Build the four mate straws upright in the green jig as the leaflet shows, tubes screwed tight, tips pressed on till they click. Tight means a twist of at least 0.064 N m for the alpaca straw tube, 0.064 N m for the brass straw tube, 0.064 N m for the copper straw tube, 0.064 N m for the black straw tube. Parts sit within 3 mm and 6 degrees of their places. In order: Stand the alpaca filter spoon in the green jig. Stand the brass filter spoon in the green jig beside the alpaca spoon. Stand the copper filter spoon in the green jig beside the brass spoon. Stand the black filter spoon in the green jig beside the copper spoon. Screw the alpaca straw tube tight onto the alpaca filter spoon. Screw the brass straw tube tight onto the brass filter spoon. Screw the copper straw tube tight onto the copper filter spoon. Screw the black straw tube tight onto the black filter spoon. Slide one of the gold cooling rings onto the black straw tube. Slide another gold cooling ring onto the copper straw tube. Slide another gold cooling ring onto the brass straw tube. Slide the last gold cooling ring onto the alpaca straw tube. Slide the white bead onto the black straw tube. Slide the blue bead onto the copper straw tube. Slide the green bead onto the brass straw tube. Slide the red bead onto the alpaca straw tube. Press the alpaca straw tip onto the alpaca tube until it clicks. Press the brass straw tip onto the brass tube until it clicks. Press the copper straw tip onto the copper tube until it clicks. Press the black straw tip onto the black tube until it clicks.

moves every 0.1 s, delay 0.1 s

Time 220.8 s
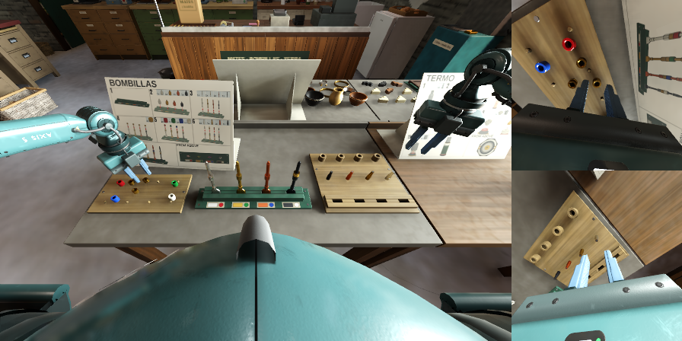C549 R618586343500600499586500450028e628537269 L404615341500600500557500582030e376536277 E500550

L500513500
L501507500
hold
hold
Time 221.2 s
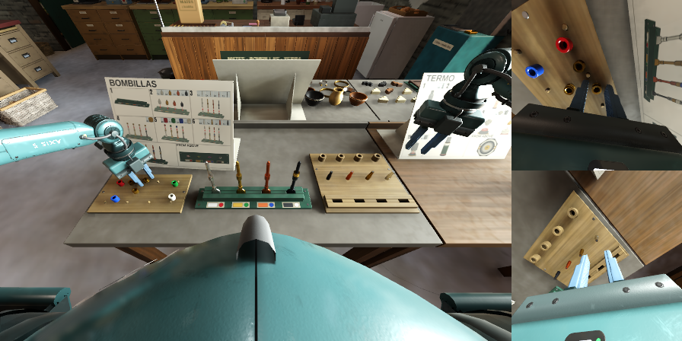C549 R618586343500600499586500450028e628537269 L404620341500600500557500582030e377537278 E500550

hold
L500500500500500500481
hold
hold
hold
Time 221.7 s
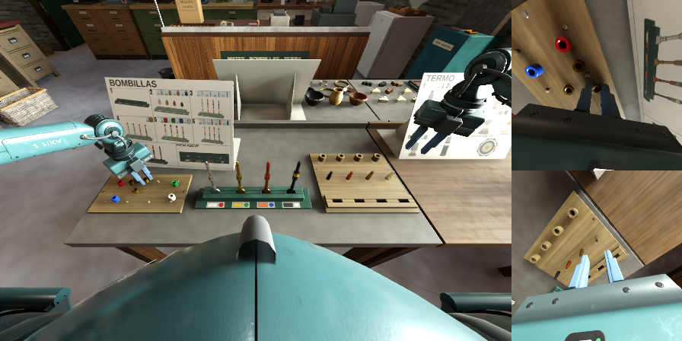C549 R618586343500600499586500450028e628537269 L404620341500600500557500582016e377537278 E500550

hold
hold
L500500500500500500494
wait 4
L501487500500502500500
L504472499500505500500
L512460499500508500500
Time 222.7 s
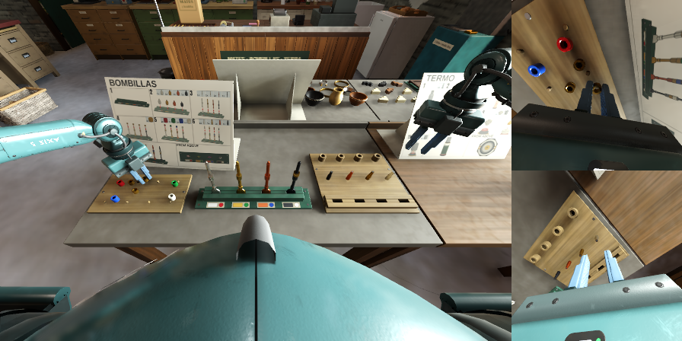C549 R618586343500600499586500450028e628537269 L404618341500600500558500581015e377537277 E500550

L521457497500511500500
L530458496500512500500
L537462495500512500500e506484508
L543466494499512500500
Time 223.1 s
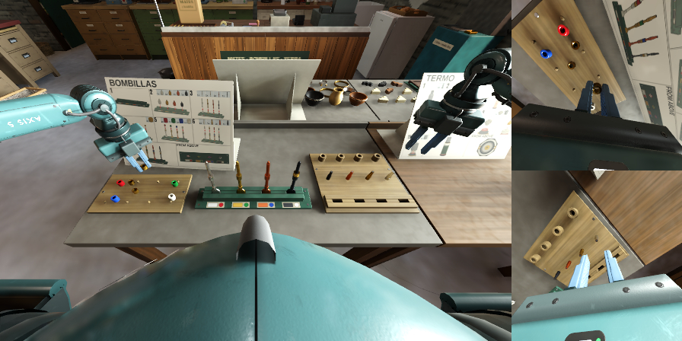C549 R618586343500600499586500450028e628537269 L414599340500600501570499571015e376532276 E500550

L546470494499512500500
L548474493500512500500
L549477493500513500500
L550479493500513500500
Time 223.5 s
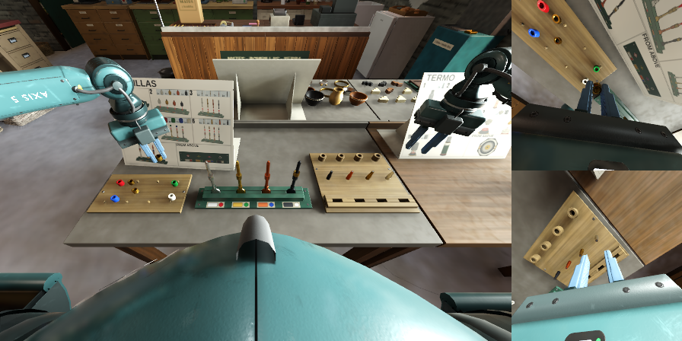C549 R618586343500600499586500450028e628537269 L433587337500600501582500558015e381526283 E500550

L551482493500512500500e524486524
L552484493500512500500e528484525
L553485493500512499500
L553487493499512499500
